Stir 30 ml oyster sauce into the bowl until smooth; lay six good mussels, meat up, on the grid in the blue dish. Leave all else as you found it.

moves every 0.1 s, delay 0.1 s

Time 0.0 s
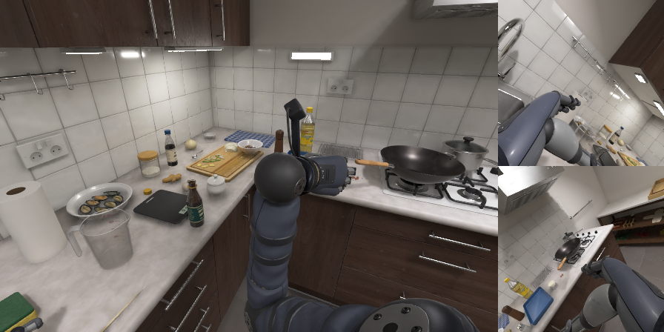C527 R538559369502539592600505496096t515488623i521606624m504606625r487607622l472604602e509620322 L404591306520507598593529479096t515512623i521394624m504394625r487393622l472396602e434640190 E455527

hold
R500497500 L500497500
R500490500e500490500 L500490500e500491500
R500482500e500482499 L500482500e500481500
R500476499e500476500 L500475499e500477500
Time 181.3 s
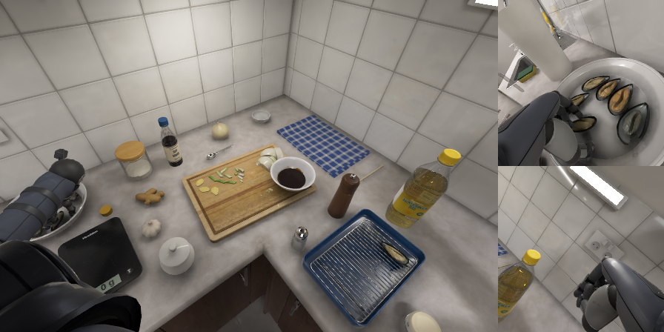C546 R630584317524591532556460573000t521544580i517548625m506544574r490540566l478539560e635559208 L354658349490599512588503548028t515483624i515423626m507457574r490460566l478461560e384601276 E525546

L494501497t500501500
L495502497
hold
hold
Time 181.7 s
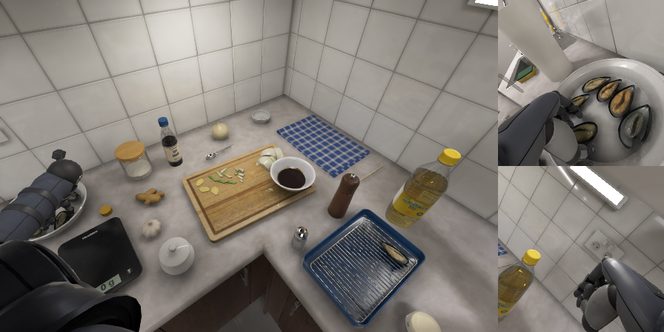C546 R630584317524591532556460573000t521544580i517548625m506544574r490540566l478539560e635559208 L353658349490599512588503548030t515485624i515423626m507457574r490460566l478461560e384601275 E525546

hold
hold
Lt500498501
L500501499
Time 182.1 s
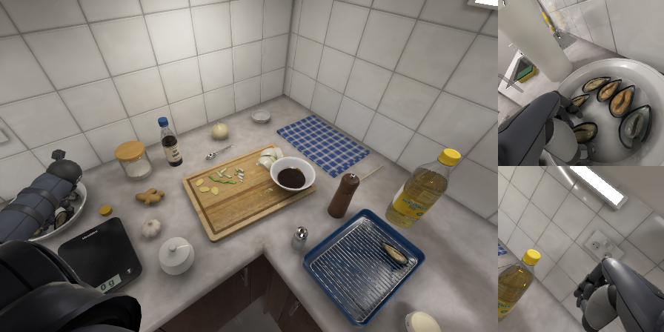C546 R630584317524591532556460573000t521544580i517548625m506544574r490540566l478539560e635559208 L353658349490599512588503548030t515485624i515423626m507457574r490460566l478461560e384601275 E525546

L502501498
L504501498t500497500
L506502497
L506502497t499499499
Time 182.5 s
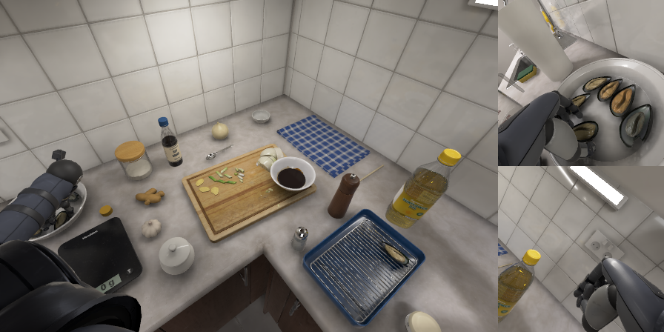C546 R630584317524591532556460573000t521544580i517548625m506544574r490540566l478539560e635559208 L354658348490599513588503548028t516483625i515423626m507457574r490460566l478461560e384601274 E525546

Lt498501499
hold
Lt497502500
Lt497502500
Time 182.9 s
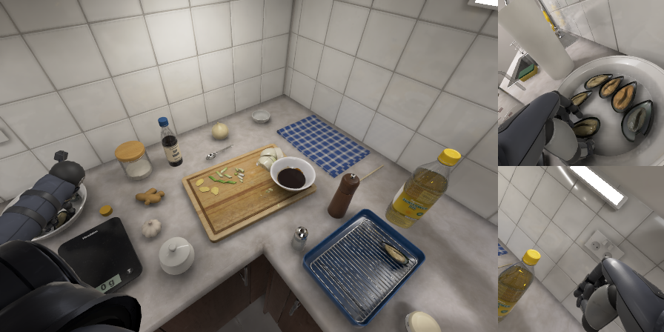C546 R630584317524591532556460573000t521544580i517548625m506544574r490540566l478539560e635559208 L355658347490599512587503548027t516481624i515423626m507457574r490460566l478461560e384601274 E525546

Lt498498500i500504500
L502502501t499496501i500506500
L504502502i500506500
Lt499496500i500506500
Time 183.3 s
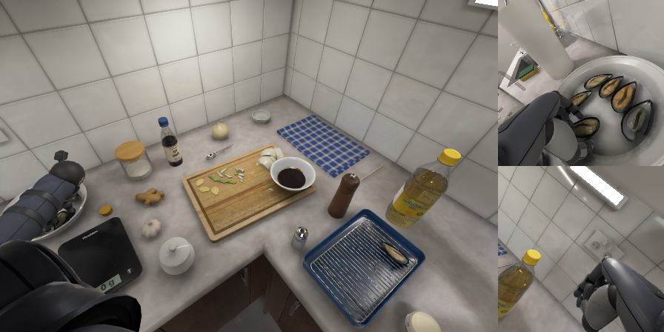C546 R630584317524591532556460573000t521544580i517548625m506544574r490540566l478539560e635559208 L356658348490599512588503548024t515480624i515426626m507457574r490460566l478461560e385601274 E525546

L501502501t499496500i500506500
Lt499500500i500502500
Lt500496499i501505498m500500499l500500499
Lt500493499i501508498m500500497r500500497l501500497
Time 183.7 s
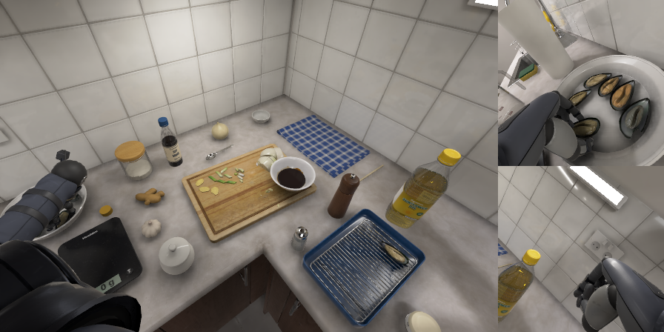C546 R630584317524591532556460573000t521544580i517548625m506544574r490540566l478539560e635559208 L356658348490599512588503548018t516477625i515430626m507457574r490460566l478461560e385602274 E525546

hold
Lt500493499m500500497r500500497
Lm500500497r500500497l500500498
Lm500500497l500500498
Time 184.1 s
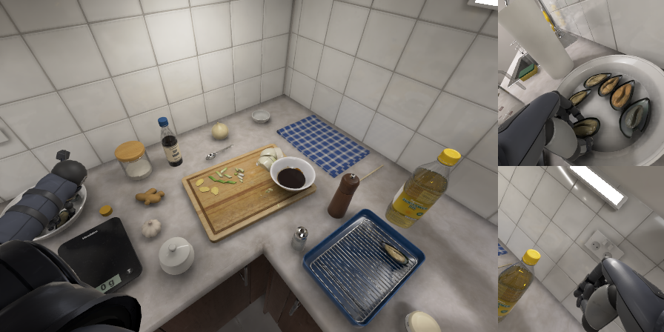C546 R630584317524591532556460573000t521544580i517548625m506544574r490540566l478539560e635559208 L356658348490599512588503548017t516476624i515431625m507457571r490460563l479461557e385602274 E525546

Lm500500497r500500497l500500498
Lm500500497r500499497l501499498
hold
Lm500499498l500499498
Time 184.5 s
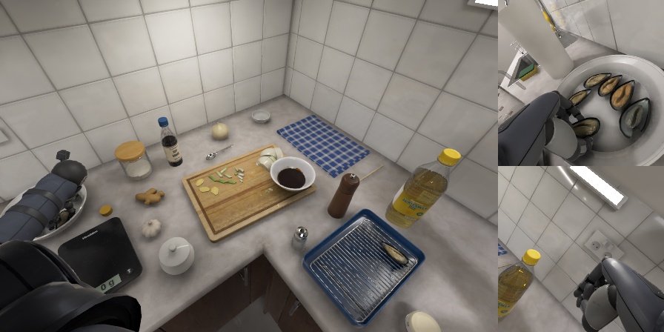C546 R630584317524591532556460573000t521544580i517548625m506544574r490540566l478539560e635559208 L356658348490599512588503548017t516476624i515431625m507457568r490460560l479461555e385602274 E525546

hold
L500501500m500499498r499499499l500499499
L500495500
L500487500
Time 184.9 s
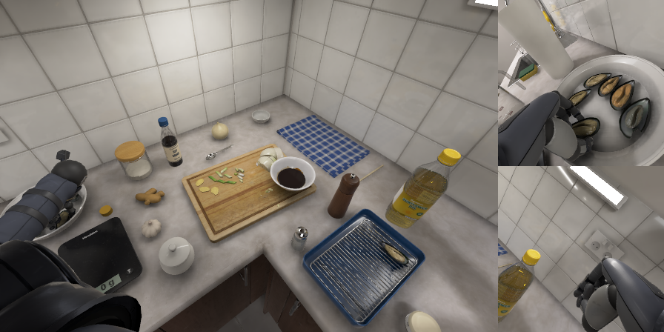C546 R630584317524591532556460573000t521544580i517548625m506544574r490540566l478539560e635559208 L356658348490599512588503548018t516476624i515431625m507455565r490459558l479459552e385602274 E525546

L500474501t500495499i500504499m500500501e492489499
L503465502500502500500m500501502r500500501l500501501e491486499
L513464509501508500500m500501503r500500502l500501502e492487501
L524471516501515500500t500496499
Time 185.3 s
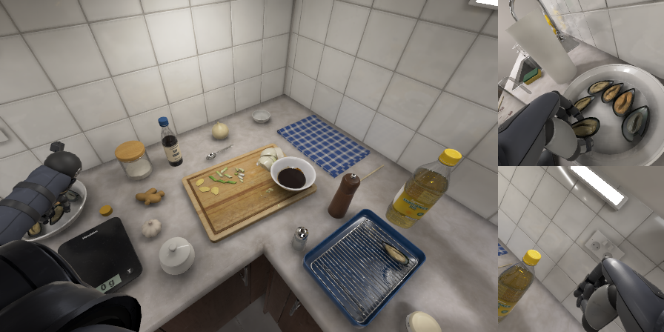C546 R631584317524591532556460573000t521544580i517548625m506544574r490540566l478539560e635559208 L357649348490599513588503547018t516476624i515431625m507456565r490458558l478459552e382598274 E525546

L530479521501519500500
L532483523501520500500
L532485523502520500500
L532485523502520500500e497491509
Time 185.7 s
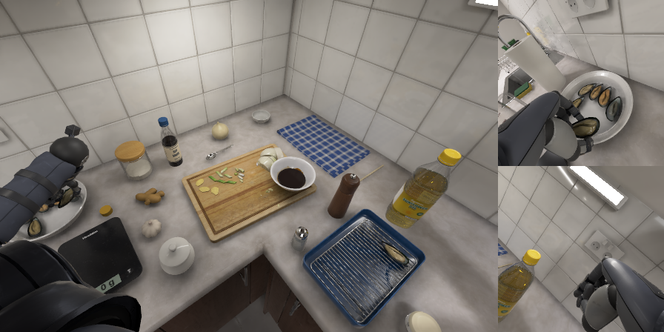C546 R630584317524591532556460573000t521544580i517548625m506544574r490540566l478539560e635559208 L369638356493598516597503524018t516476624i515431625m507456567r490458560l478459554e380594276 E525546

L533485522502520499500e497489510
L534486520502520499500e498490510
L536487517501520500500
L538488513501520500500
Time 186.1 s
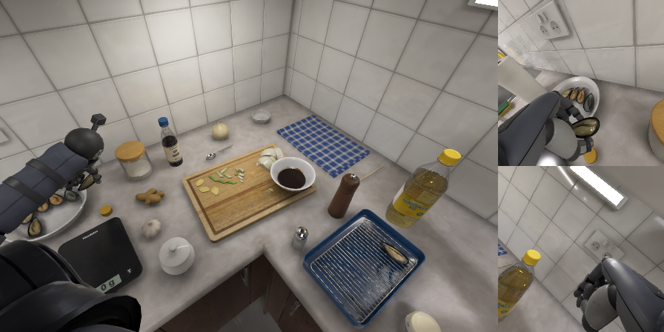C546 R630584317524591532556459573000t521544580i517548625m506544574r490540566l478539560e635559208 L383632366499598520600502495018t516476624i515431625m507456567r490458560l478459554e379591280 E525546

L541490509501520500500
L544491506501520501500e498493507
L546492502501520501500e498490509
L548493500501520501500
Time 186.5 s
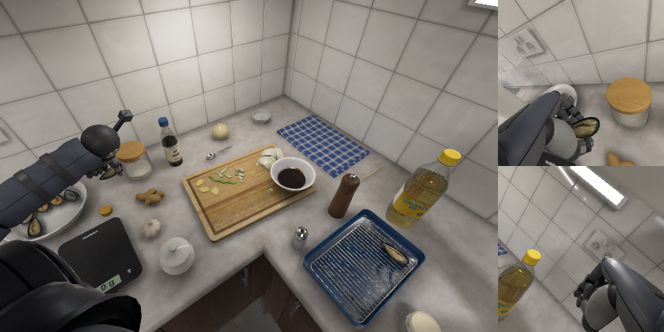C546 R630584317524591532556460573000t521544580i517548625m506544574r490540566l478539560e635559208 L401628370504598521594504466018t516476624i515431625m507456567r490458560l478459554e379588283 E525546

L550494497501520501500
L551494495500520501500
L552495493500520501500e504493516
L553495492501520502500t499494499i501505499
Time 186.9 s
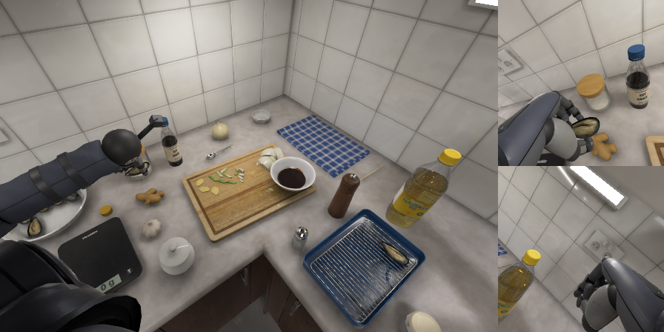C546 R630584317524591532556460573000t521544580i517548625m506544574r490540566l478539560e635559208 L422625369507598520580506440018t516476624i515431625m507456567r490458560l478459554e380584289 E525546

L555496489501520502500i501506499
L556497488500520501500t500493499i501507499m500499499r500500499l501500499
L557498487500520501500t501494499i501506499
L556498486500520502500t501493499i501507499
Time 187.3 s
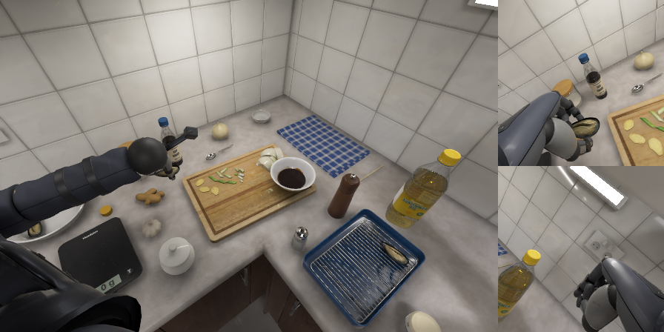C546 R630584317524591532556460573000t521544580i517548625m506544574r490540566l478539560e635559208 L445624365510598518559509420017t515476624i515431625m507456567r490458560l478459554e385588296 E525546

L556498484500519502500t501496499i501504499
L556498483500519502500t500496499
L556499483500518502500m500501501r500500501l500500501e534522519
L555500482500518503500
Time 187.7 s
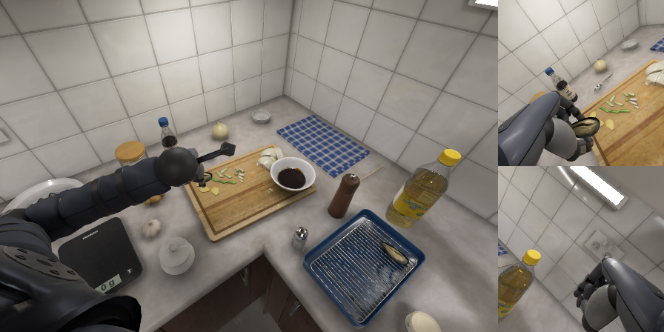C546 R630584317524591532556460573000t521544580i517548625m506544574r490540566l478539560e635559208 L469623358511598515534511406018t516476624i515431625m507455566r490459559l479459553e397600303 E525546

L555500482500518503500
L555500481500518502500
L555500481500518502500
L555500481500517502500e542511514
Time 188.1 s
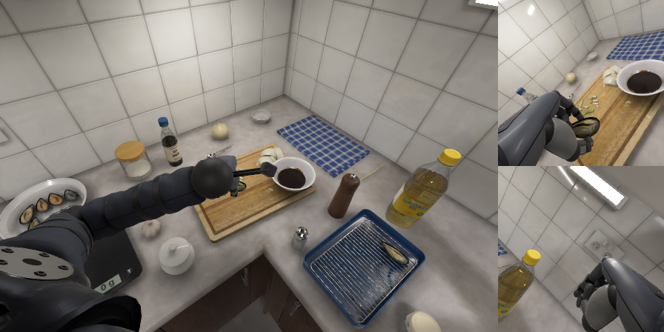C546 R630584317524591532556460573000t521544580i517548625m506544574r490540566l478539560e635559208 L493623350510599512507512401018t516476624i515431625m507456567r490459560l478459554e414608311 E525546

L555501482500517502500e543507514
L555501482500517502500
L555502482500517502500
L556502482500517503500
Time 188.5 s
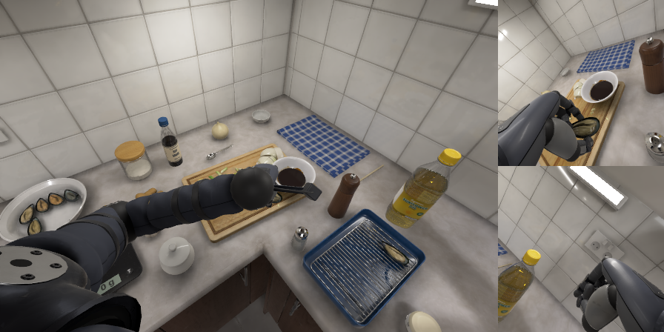C546 R630584317524591532556460573000t521544580i517548625m506544574r490540566l478539560e635559208 L516623342509599510482512402018t516476624i515431625m507456567r490459560l478459554e433611316 E525546

L556503483500517503500
L556503483500516502500t500494499i500505499m500500501e542496505
L555505484500515502500t501494499m500499500
L555506485500515502500t501493499i501506499m500499499r500500499l501500499
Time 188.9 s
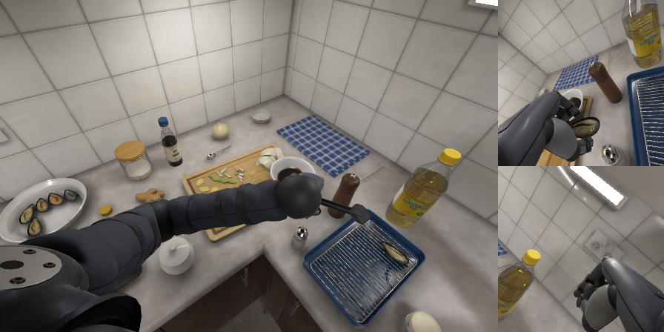C546 R630584317524591532556459572000t521544580i517548625m506544574r490540566l478539560e635559208 L540624334507599508458510410017t515476624i515431625m507456567r490459560l478459554e453612318 E525546

L555508486499515503500i501507499r500499498
L556509487499514503500m500500498l500499498
L555513489499512502500e541490495
L552517493499509502500
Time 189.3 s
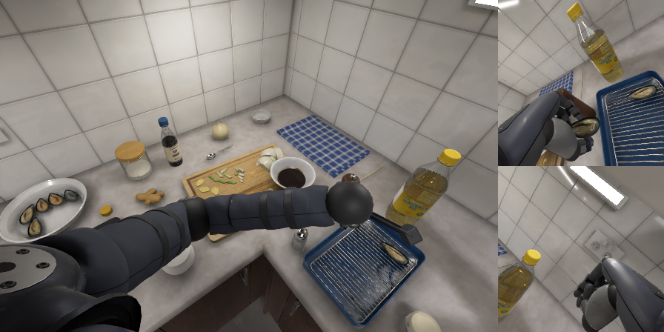C546 R630584317524591532556460573000t521544580i517548625m506544574r490540566l478539560e635559208 L561627329504600507441507420017t516476624i515431625m507455566r490458559l479459553e472609317 E525546

L540520499499505502500e531490493
L527520503499501502500e521488499
L513513504e510490503
hold
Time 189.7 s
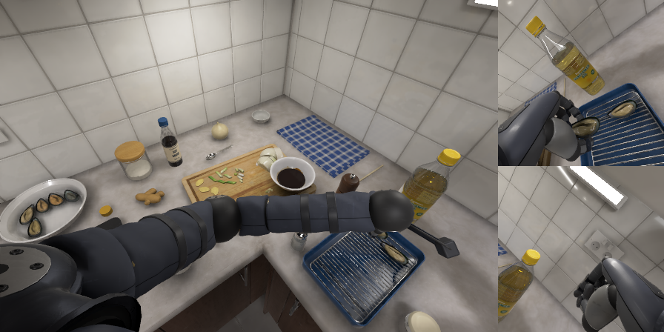C546 R630584317524591532556460572000t521544580i517548625m506544574r490540566l478539560e634559208 L581635327499600505432503427017t516476624i515431625m507456565r490458558l478459552e485604315 E525546

L499500501t500494499i501506499r500500499
Lt500496499i501504499m500500501r500500501l501501501
Lm500500502
Lr500501502l501501502
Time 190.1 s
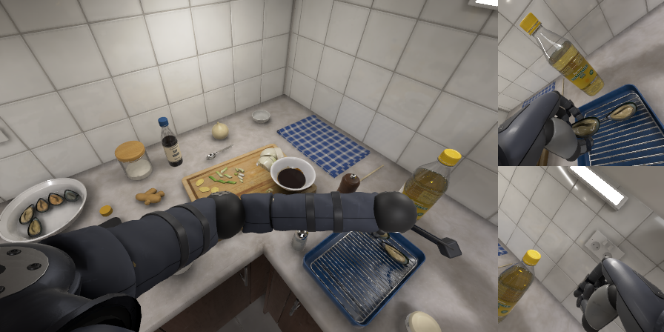C546 R630584317524591532556459573000t521544580i517548625m506544574r490540566l478539560e635559208 L583637327500600505432503426017t516476624i515431625m507456565r490458558l478459552e486603316 E525546

L501504502i500504500m500500502
L504513507e501495504
L507520510e503489507
L509524513e506485508
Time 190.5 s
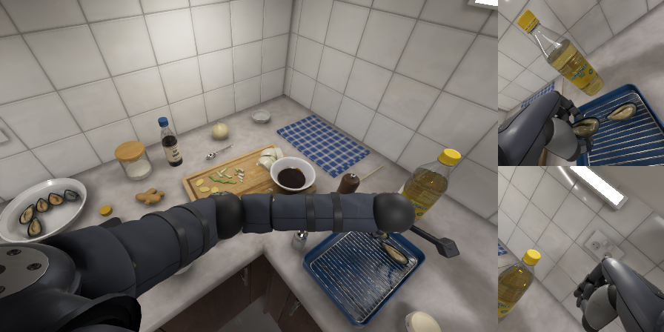C546 R630584317524591532556460573000t521544580i517548625m506544574r490540566l478539560e635559208 L583639328500600505433503426018t516476624i515430626m507456567r490459560l479460554e487602316 E525546

L510525512e508486506
L508524511i501505499e508489503
L506520508t500494499i501507498e507493501
L503515504t500493499m500500499e505495500
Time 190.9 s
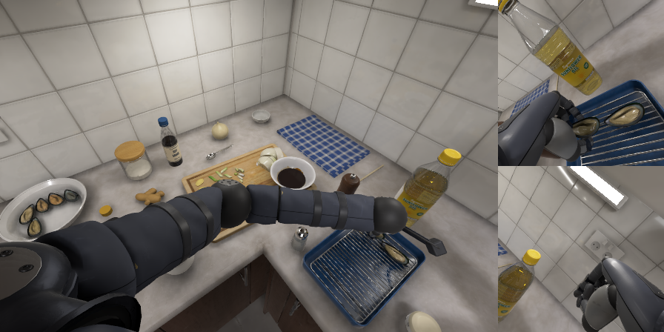C546 R630584317524591532556460573000t521544580i517548625m506544574r490540566l478539560e635559208 L587650333499600505433503426018t516476624i515430626m507456568r490459560l479460554e489597318 E525546

L501509501t500494499i500506499r500499499l500500499e502498500
L500503500t500495500i500504500e500499501
L499501500l500499500
Lm500500501r500501501l500500501
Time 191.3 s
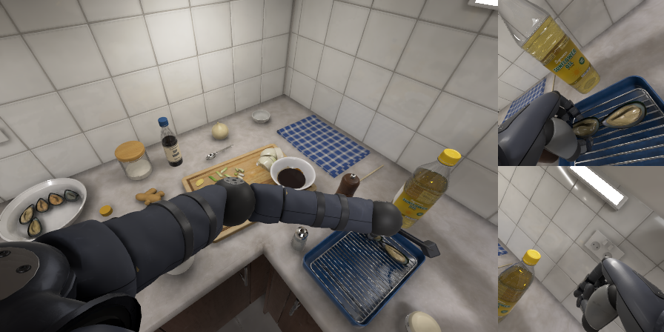C546 R630584317524591532556460573000t521544580i517548625m506544574r490540566l478539560e635559208 L588654334500600505433503426017t516476624i515431626m507456567r490458559l479460554e491595319 E525546

Li501505499
Lt500498499i501503499r500500501
Lt500500499i500501500m500500499r500499499l500500499
L500500500t500501500i500498500m500500499
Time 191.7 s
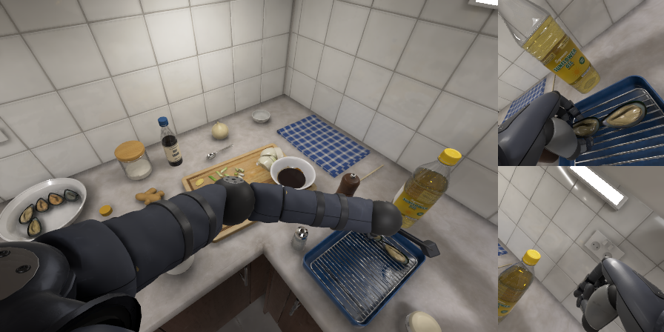C546 R630584317524591532556460573000t521544580i517548625m506544574r490540566l478539560e635559208 L588654334500600505433503426018t516476625i515431626m507456568r490459560l478460554e491595319 E525546

Lt500502500i499497500
Lt500504500i500496500
Lt500507500i500493500m500500502r500501501l500500501
Lt499505500i500495500m500501504r500502503l501501503
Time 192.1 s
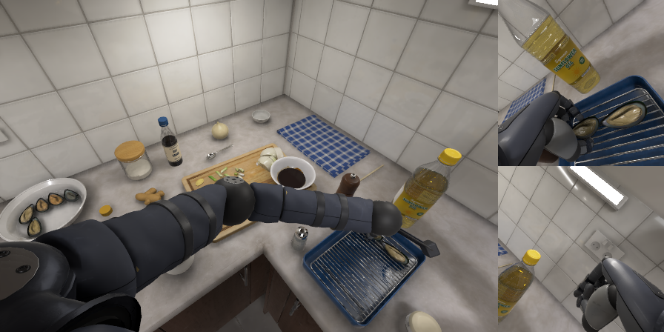C546 R630584317524591532556460573000t521544580i517548625m506544574r490540566l478539560e635559208 L588654334500600505433503426022t516478624i515427626m507456567r490458559l478460553e491595319 E525546

Lm499500505r500501505l501502503
Lm499500505l501502503
Li500501500r500500503l500501502
Lm500500502r500500502l500500502
